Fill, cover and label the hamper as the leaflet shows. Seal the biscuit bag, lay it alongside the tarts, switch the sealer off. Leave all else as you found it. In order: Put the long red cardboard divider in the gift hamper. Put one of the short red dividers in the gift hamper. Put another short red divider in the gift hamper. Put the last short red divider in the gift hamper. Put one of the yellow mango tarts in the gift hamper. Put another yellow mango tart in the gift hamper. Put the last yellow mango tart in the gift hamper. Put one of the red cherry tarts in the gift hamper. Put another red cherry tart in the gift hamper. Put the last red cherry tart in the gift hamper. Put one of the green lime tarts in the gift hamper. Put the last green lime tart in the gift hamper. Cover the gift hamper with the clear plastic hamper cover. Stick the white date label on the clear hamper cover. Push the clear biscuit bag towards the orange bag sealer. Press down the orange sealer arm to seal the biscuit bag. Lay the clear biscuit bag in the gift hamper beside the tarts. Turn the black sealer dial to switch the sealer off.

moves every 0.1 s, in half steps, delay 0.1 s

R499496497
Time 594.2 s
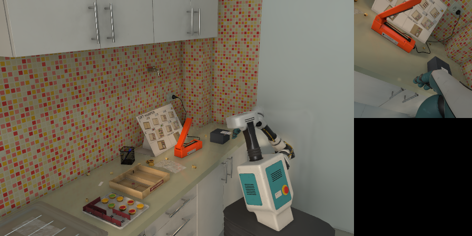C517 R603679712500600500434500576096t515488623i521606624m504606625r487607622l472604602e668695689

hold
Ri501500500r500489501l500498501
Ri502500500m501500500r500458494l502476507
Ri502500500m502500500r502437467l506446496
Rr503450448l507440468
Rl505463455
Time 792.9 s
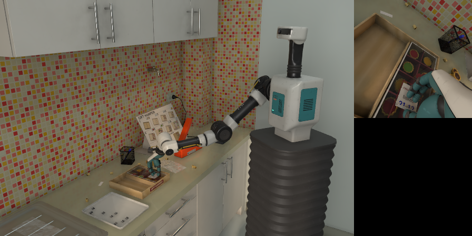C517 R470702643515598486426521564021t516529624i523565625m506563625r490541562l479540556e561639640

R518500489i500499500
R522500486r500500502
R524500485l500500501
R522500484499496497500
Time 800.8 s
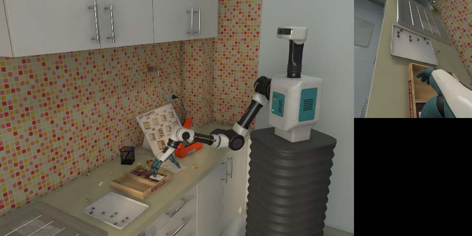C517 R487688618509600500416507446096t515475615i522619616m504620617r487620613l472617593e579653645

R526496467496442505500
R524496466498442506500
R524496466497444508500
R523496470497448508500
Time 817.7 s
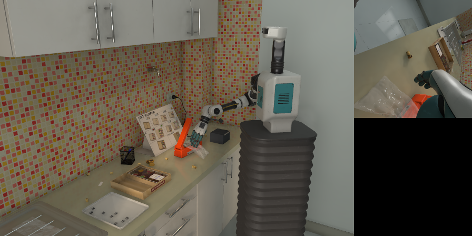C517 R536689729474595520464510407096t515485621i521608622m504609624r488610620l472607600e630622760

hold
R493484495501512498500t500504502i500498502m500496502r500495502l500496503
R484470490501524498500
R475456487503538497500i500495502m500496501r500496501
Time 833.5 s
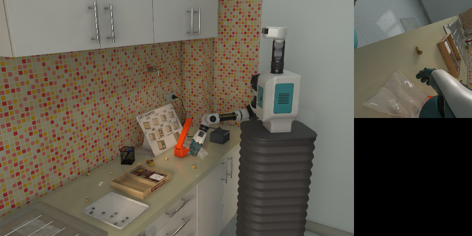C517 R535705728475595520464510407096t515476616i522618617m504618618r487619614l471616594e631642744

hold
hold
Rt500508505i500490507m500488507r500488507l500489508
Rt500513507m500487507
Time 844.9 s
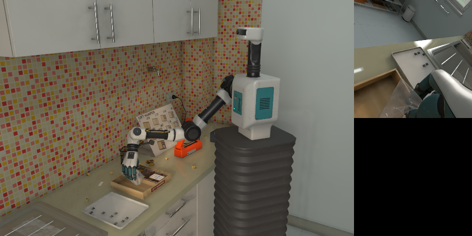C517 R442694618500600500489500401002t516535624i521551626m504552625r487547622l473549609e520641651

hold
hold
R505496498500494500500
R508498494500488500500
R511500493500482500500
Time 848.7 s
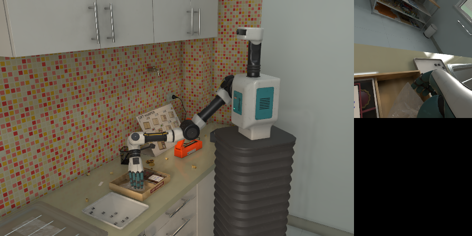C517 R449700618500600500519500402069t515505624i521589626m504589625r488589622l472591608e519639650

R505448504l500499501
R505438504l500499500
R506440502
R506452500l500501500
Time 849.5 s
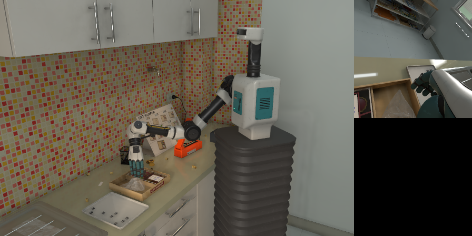C517 R450686619500600500519500402069t515505624i521589626m504589625r488589622l472591609e520641652

hold
Rt505502501i500503499
Rt529517500i501518496m500511501r500504500l500501500
Rt551543488i503533489m500532498r499516498l498506498
Rt549565469i505543479m500552485r497532493l493518490
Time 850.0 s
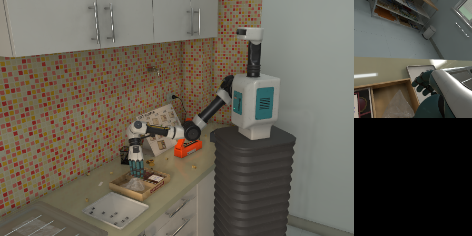C517 R450686619500600500519500402068t546522624i522607621m504603626r487595621l472592608e520641652

Rt519574455i504531481m501544482r495547479l490524484
Rt491558461i502516487m501525485r496536479l490527477
Rt482533478i501506494m500510491l494516485
Rt493510492i499499501m500503497
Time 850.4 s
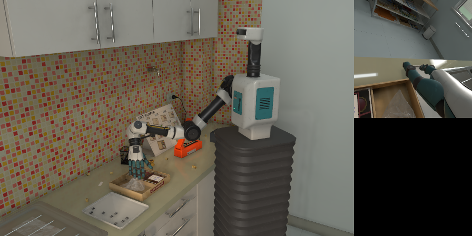C517 R450686619500600500519500402029t563600576i526639602m505648608r483642600l461619590e520641652

Rt496495505i494478517m499481511r500492507l499502498
Rt493479512i490445527m499433517r502453522l502481512
Rt482466512i493422519m501404484r506411502l510440510
Rt471457502i498434505m503423458r507413463l516423482
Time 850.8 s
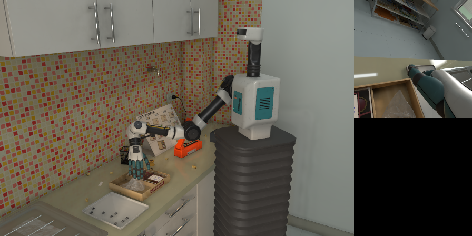C517 R450686619500600500519500402000t551582587i516587628m504578620r485590620l465593604e520641652

Rt472463495i501463497m503465458r505450447l513445460
Rt482477496l509481465
Rt491492495i500493498m500498493l503498485
Rt496498497i500496499m500500495r500500497l501499494
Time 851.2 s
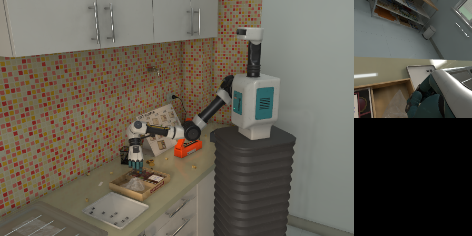C517 R450686619500600500519500402000t524546583i517550625m506543578r490540567l478539564e520641652

R505494510500504500500t497498498l500500496
R507490528500512500500
R513484553499522497500t499499499
R517480574499532497500
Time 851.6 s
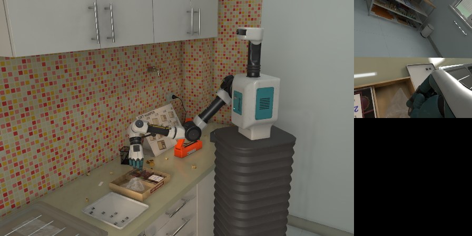C517 R451684626500600500509499400000t521544581i517547624m506544575r490540567l478539560e522644657

R521476588499536497500
R522474594499538497500
R521472598497538497500
R521474598497536497500
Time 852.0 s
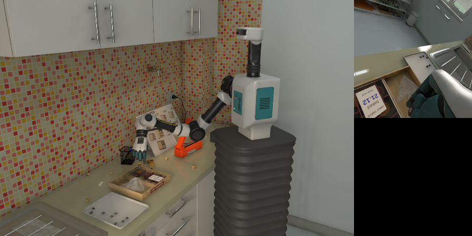C517 R455680643501600498486499401000t521544581i517547624m506544575r490540567l478539560e531649677

R520474600496536499500
R521474598498534499500
R520474594499530497500
R519476585499526497500
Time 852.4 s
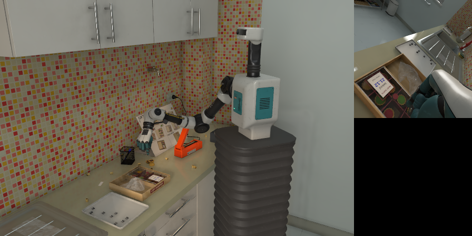C517 R458675663502600497463497407000t521544581i517547624m506544575r490540567l478539560e540643703

R516478571499522497500
R512482551498516499500
R507488530
R504494512500504500500
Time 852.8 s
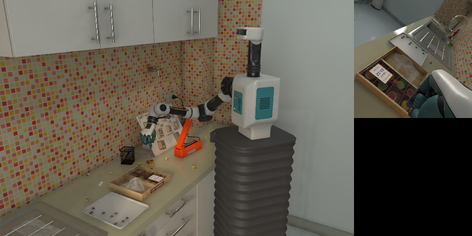C517 R461672674502600495453497412000t521544581i517547624m506544575r490540567l478539560e545632719

hold
hold
hold
hold
hold
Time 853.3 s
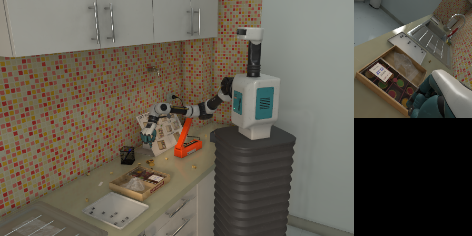C517 R461672675502600495452497412000t521544581i517547624m506544575r490540567l478539560e546632720

R500498500
hold
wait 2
R503498499 B497501496
B489504485
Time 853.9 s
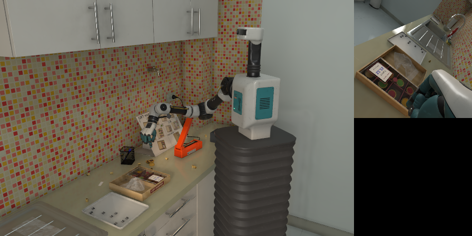C517 R461672675502600495452497412000t521544581i517547624m506544575r490540567l478539560e546632720

B477509469
B465513454
B456517441
B450520433
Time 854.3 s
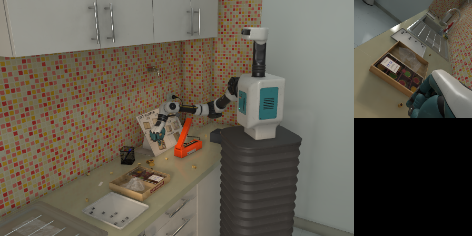C517 R488672693502600495440497420000t521544581i517547624m506544575r490540567l478539560e574631725

B447522427
B447522427
B450521432
B457518442
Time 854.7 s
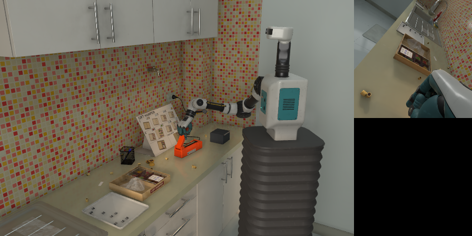C517 R524672708500600495426497433000t521544581i517547624m506544575r490540567l478539560e618632722

B466513454
B477509468
B490504485
hold
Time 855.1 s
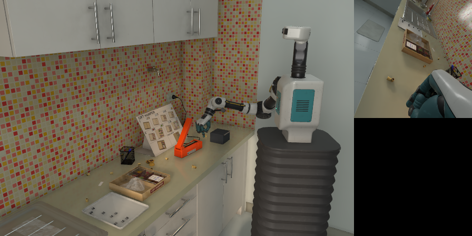C517 R545672713500600495420497440000t521544581i517547624m506544575r490540567l478539560e638633718

hold
hold
hold
hold
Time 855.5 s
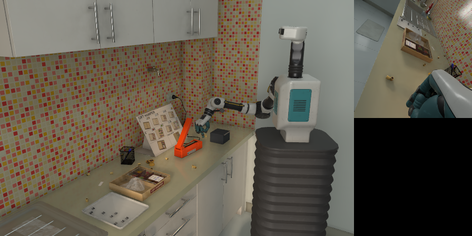C517 R543672714500600495420497440000t521544581i517547624m506544575r490540567l478539560e639632719

hold
hold
hold
hold
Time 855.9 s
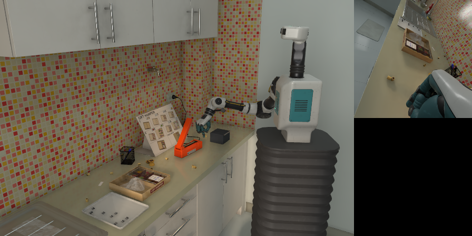C517 R543672713500600495420497440000t521544581i517547624m506544575r490540567l478539560e639632719

R503504516500512500500
R509512535498526499500
R515522560498542499500
R515528573498550499500
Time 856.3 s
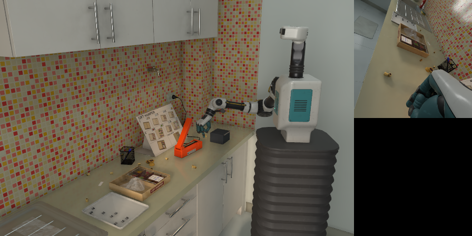C517 R544675720500600494411497454000t521544581i517547624m506544575r490540567l478539560e643628722

R512534582498556499500
R505536589498560499500
R496534590498562499500
R490532592498562499500
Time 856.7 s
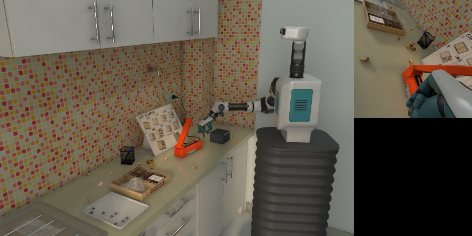C517 R546682738498600492400497492000t521544581i517547624m506544575r490540567l478539560e647627723

R482528595498562499500
R475526597499562497500
R468522599499562497500
R464518598498562499500
